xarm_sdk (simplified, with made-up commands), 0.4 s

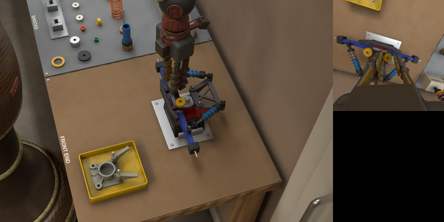R 650 11 149, 0 -1 -100, -70 71 -1, 31. Camera 737 -822 1191, -7 57 -82, 99 15 2
arm.set_servo_cartesian([649.7, 10.5, 149.2, -179.7, -0.1, -135.3])
arm.set_gripper_position(199)

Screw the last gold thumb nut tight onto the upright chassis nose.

arm.set_servo_cartesian([650.2, 10.1, 149.4, -179.8, -0.2, -83.6])
